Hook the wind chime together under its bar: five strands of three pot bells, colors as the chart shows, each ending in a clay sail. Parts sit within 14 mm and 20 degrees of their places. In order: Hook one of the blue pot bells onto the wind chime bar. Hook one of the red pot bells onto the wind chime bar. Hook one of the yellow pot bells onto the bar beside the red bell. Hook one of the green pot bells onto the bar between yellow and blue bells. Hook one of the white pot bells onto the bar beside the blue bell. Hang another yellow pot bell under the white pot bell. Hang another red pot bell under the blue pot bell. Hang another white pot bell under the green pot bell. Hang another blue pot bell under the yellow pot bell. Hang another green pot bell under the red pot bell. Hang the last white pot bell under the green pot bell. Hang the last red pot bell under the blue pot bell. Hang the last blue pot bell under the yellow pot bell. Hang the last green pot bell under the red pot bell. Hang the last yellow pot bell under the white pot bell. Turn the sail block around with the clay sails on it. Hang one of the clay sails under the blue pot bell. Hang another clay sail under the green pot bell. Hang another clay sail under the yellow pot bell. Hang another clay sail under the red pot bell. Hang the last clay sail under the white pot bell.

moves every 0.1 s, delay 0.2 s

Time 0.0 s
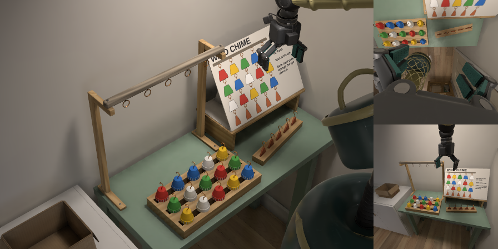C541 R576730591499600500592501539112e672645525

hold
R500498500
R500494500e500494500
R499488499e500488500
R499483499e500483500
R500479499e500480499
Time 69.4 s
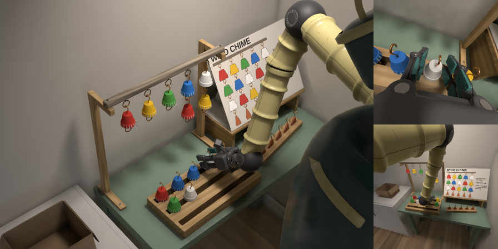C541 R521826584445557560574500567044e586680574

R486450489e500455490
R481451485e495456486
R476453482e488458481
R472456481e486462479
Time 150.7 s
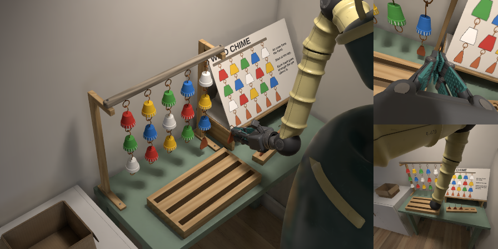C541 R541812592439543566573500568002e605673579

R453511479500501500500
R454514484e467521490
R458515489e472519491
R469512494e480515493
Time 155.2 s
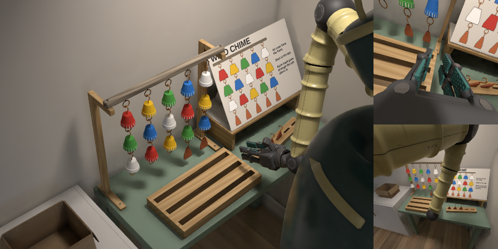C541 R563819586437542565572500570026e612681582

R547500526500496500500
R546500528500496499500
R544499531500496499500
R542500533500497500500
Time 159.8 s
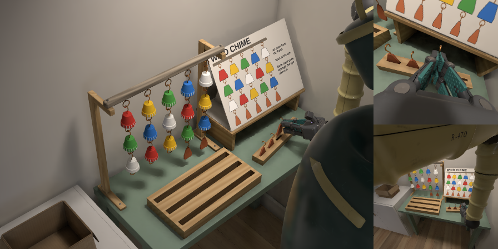C541 R597817622430542558564500577002e634673583

R473478484
R467487480
R462494476
R458500473500501500500
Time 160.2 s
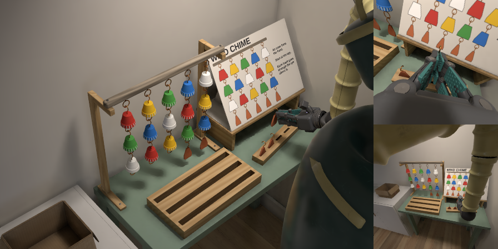C541 R586807615430542558564500577002e628663580

R456503472500502500500
R456504471500502500500
R456504470500502501500
R456503470500503501500
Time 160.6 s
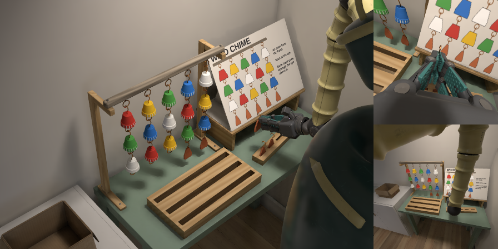C541 R567808604432542560566499575002e615664579

R456503471500504500500
R456503472500503500500
R456504471500503500500
R456504471500503500500
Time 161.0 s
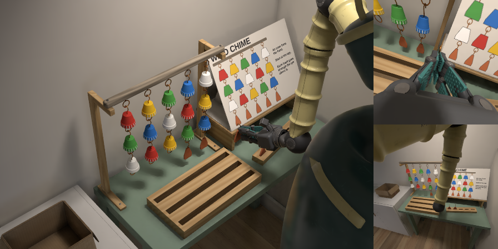C541 R547809591435542563569500572002e599668576

R457504471500503500500
R457504472500503500500
R455505473500503500500
R454508476
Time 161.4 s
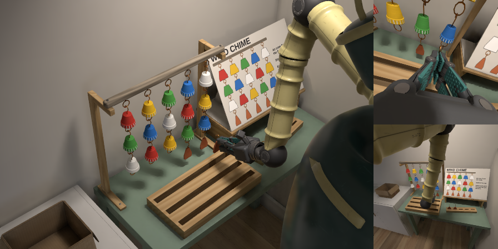C541 R527811579438542566573500568002e583673571

R454510480e470517486
R455513486e475519488
R459515491500500500500
R471512495
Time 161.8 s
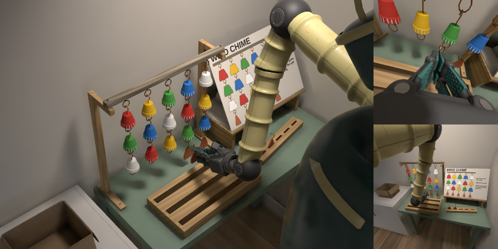C541 R507816570439542567574500567002e569680565

R482507498
R492503500
hold
R500500500
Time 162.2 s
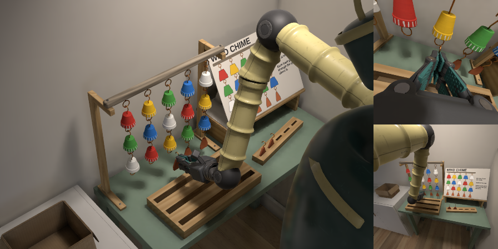C541 R498820569439542568574500567002e563685562

hold
R499500501
R495501506
R491502511
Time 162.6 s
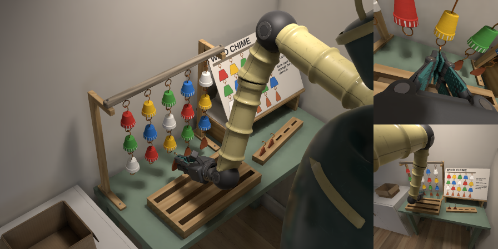C541 R497820570439542567574500567002e563685562

R490501511499501500500
R492500509
R494501506500500500500
R496502504
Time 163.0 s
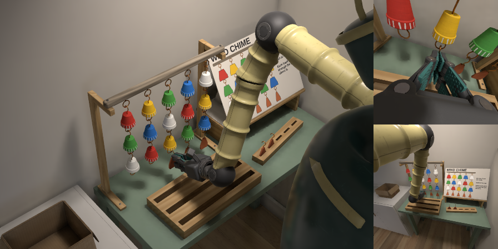C541 R493821574440543568575500566002e563685562

R498505502
R500507501
R500506500
R500504499500500500520
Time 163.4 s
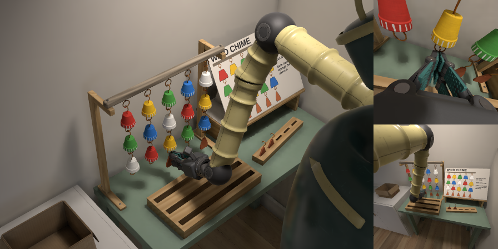C541 R492823575440542568575500567002e563687562

R500503499
hold
hold
hold
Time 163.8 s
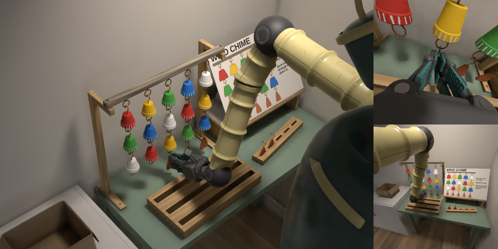C541 R492824575440542568575500567026e562689562

hold
hold
hold
R501500500
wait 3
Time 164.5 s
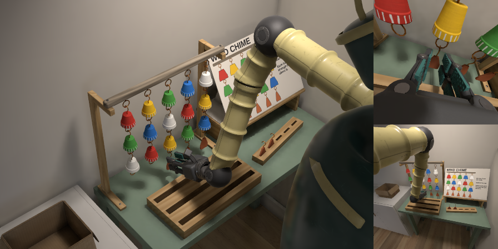C541 R493824575440542568575500567026e563688562

R506500495
R514499490
R528499489
R541498492
R549498498e524499515
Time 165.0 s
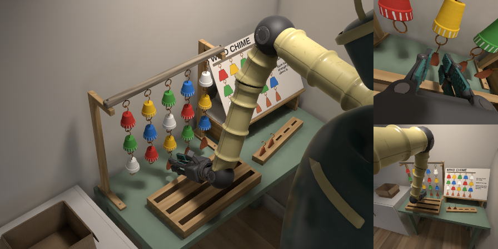C541 R497824573440542567575500567026e564688563

R552498505
R553498510
R551497514
R551497516500499500500
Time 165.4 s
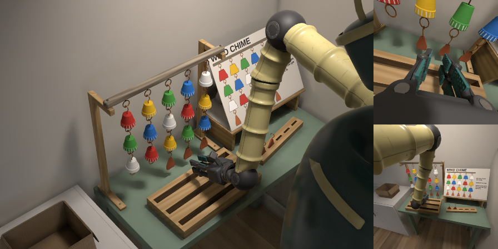C541 R519823572440543567575500567026e576686569

R551497517500498500500
R551498516500497500500
R551498517500497500500
R551497518501496500500
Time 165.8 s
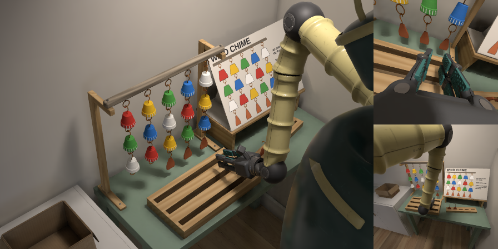C541 R545822580438543565572500569026e589683575

R550497519501495500500
R549498521500496500500
R549498523500496500500
R548497524500496500500
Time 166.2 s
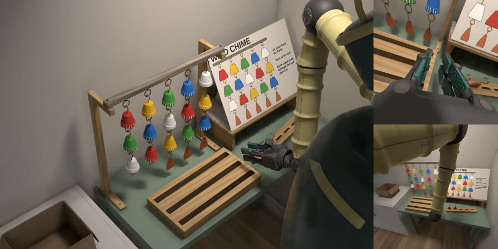C541 R567821588433542561568500573026e604680580

R546497525500497500500
R544497526
R540497525
R529498519500500500500
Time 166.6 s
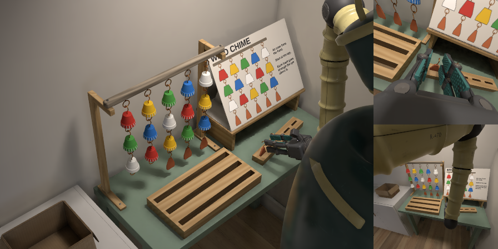C541 R588820599431542558564500577026e617677582

R518499511
R508499505
hold
hold
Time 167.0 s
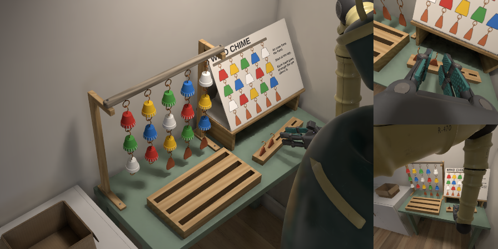C541 R598819605430542558564501577026e623677583

hold
hold
R496506502
R491513506
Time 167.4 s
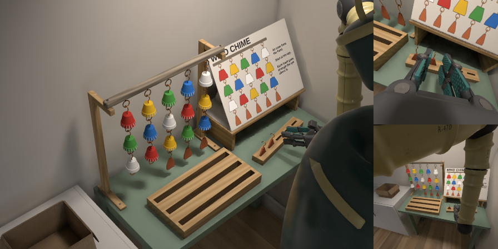C541 R597820605431542558564500577026e623677583

R487522510
R484527512500499499500
R487522509
R491514506
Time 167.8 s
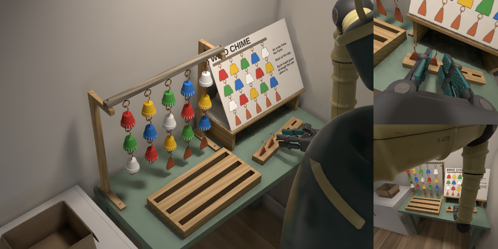C541 R592828609430543558564500577026e620685583

R495508503
R497504501
R498502501
hold
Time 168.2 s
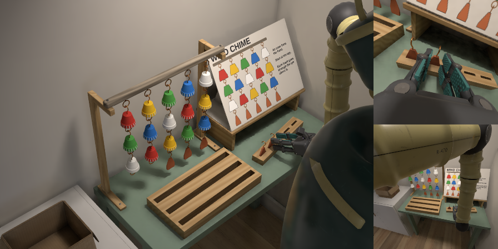C541 R590833611430543558564500577026e618689583

hold
R500499499501500500474
hold
hold
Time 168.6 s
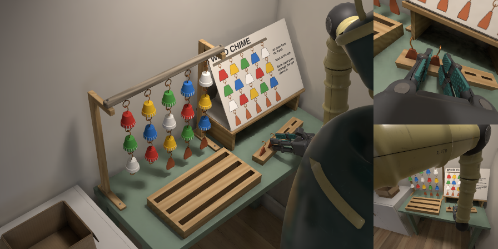C541 R590833611430542558564499577020e618690583

hold
hold
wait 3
R499492499
R499482499
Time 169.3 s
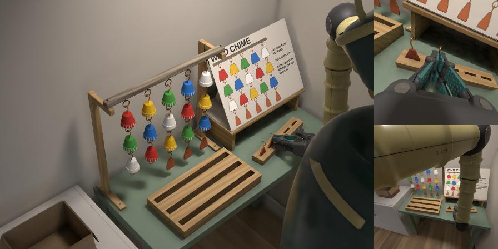C541 R590833611430542558564499577002e618690583

R498469500
R497460498
R491457495
R484461491
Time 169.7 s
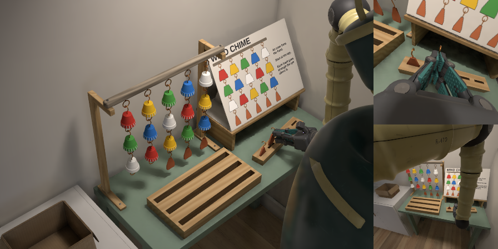C541 R589821611430543558564499577002e618677582

R476470486
R468480481
R462490477
R458497475500501500500
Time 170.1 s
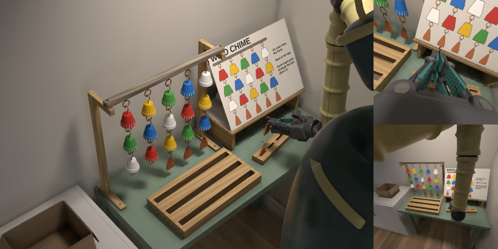C541 R577807604431542558564499577002e613664578

R456501473
R454503471500501501500
R454504471500502501500
R454503472500503500500
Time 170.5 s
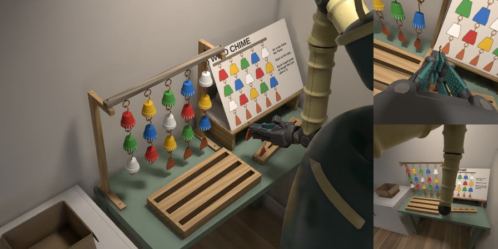C541 R557808592432542559565500576002e600665576

R454503471500503500500
R453504470500503500500
R454504471500503500500
R454503471500503500500
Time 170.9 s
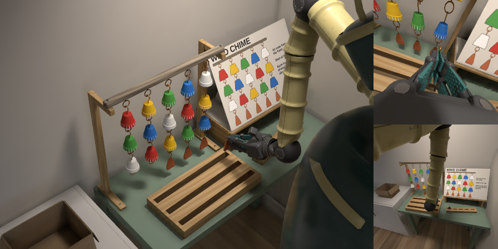C541 R539809581434542562569499573002e584668571

R454504471500503500500
R454504472500503500500
R453504472500503500500
R454505473500503500500
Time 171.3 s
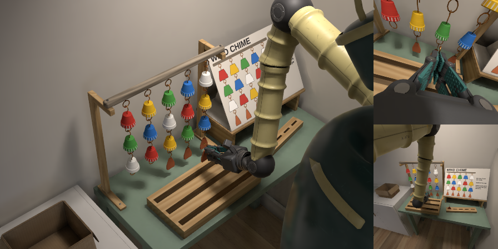C541 R518811569438542566572499569002e569673564

R453507476
R452510479e474516483
R453514484e477519485
R457515491e480519486
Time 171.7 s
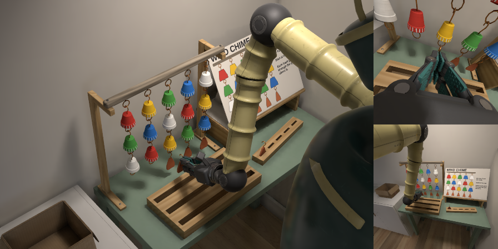C541 R497815558440542568574499567002e555679555

R468512495
R481509498
R492504500
hold
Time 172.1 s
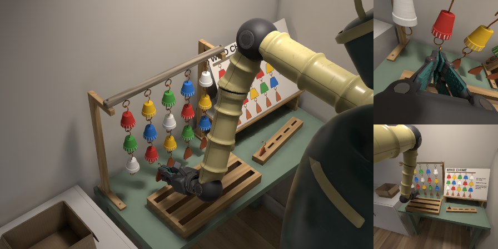C541 R482821556440542567574499567002e549686550

hold
R495499506500501501500
R490499512
R490499512
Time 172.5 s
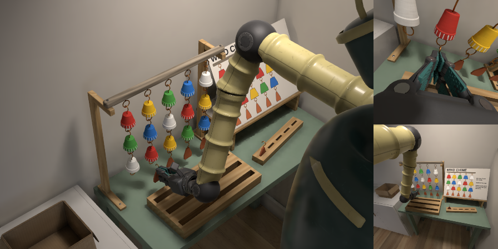C541 R481820557439542568574500567002e548686550

R492500509499500500500
R495501506
R497502504
R498504502
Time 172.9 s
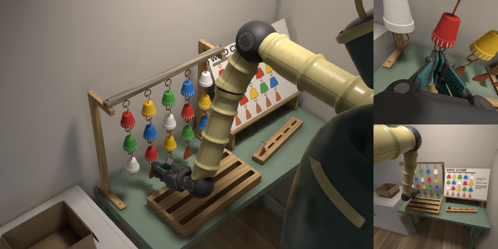C541 R477821561440542568575501566002e549686551

R499507500
R500507499
R500505499500500500520
R500502500
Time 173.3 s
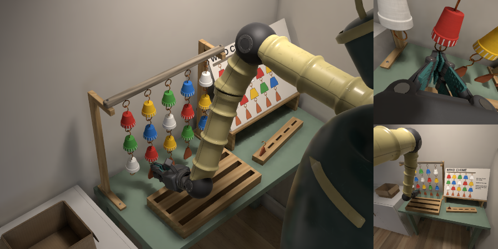C541 R477823562440542568575501566002e548688551

hold
hold
hold
hold
R506500495
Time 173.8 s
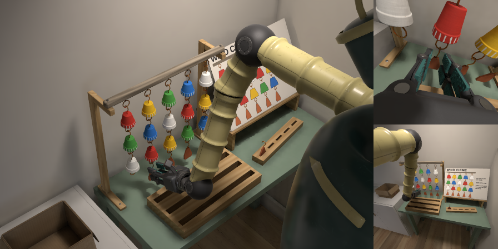C541 R477824562440542568575501566026e548689551

R513500491
R524499490
R536499491
R545499499
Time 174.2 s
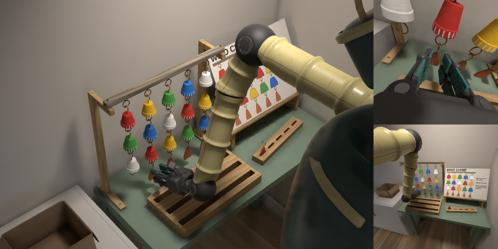C541 R483824559440543567575501567026e549688551

R549498509e522497518
R549498515e524496519
R549498519e526496519
R549498520
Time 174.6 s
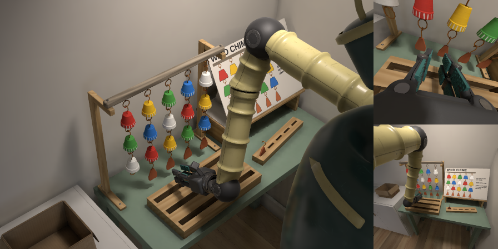C541 R503823561440543567575501567026e558686558

R549498519500499500500
R548497520500498500500
R547499519501498500500
R548498519501497500500
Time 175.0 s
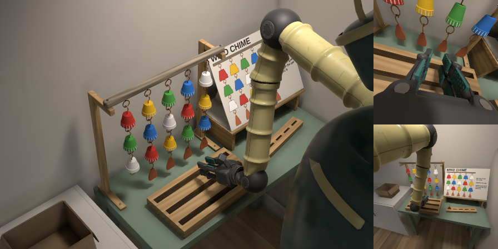C541 R528822570438543566573501568026e570683566

R547498519500496500500
R548498520500496500500
R548498519500496500500
R548498519500496500500
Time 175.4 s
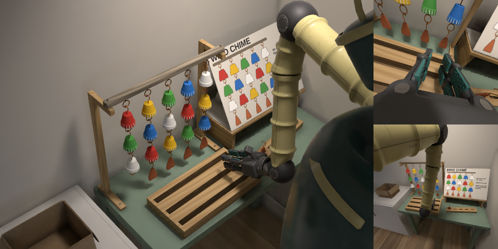C541 R547821578435542563570500572026e582681572

R548498519500497500500
R548498519500497500500
R547497519
R545497519500499500500
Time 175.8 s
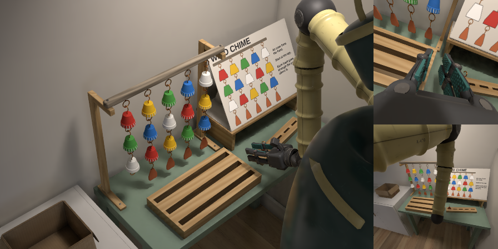C541 R568820586431542559565501576026e595680577

R541498517
R530499512
R518499507
R508500503
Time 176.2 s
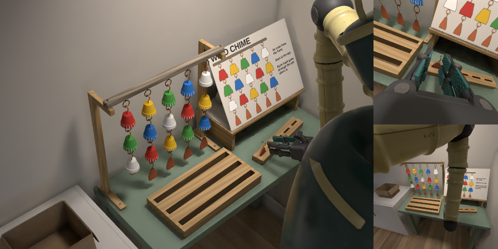C541 R587819593430542558564501576026e606679580

hold
hold
R500499500
hold
hold
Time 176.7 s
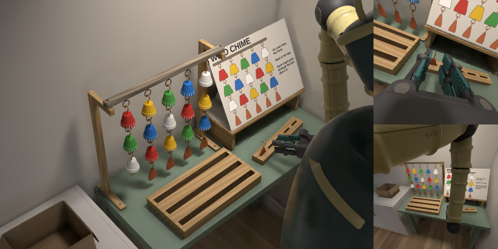C541 R588819593431542558565501576026e608679580

R495506502
R491514506501499499500
R487522510
R485526512
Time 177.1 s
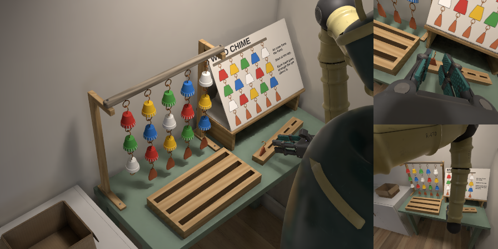C541 R587821594431542558564500576026e606682581

R487523510
R491515507
R495508504
R497504501
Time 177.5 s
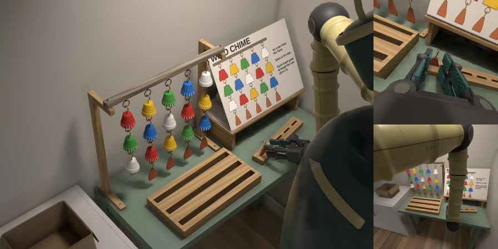C541 R581831599430542558564500577026e603690581

R499502500
hold
hold
R499499500500500500474
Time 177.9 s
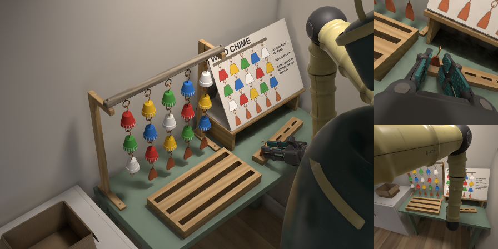C541 R580833600431542558564500577026e603691581

hold
hold
hold
hold
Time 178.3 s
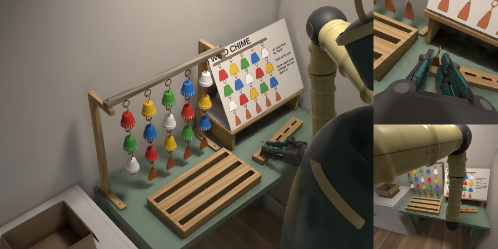C541 R580833600431542558564500577002e603691580

hold
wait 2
R500493499
R499484499
R495474496
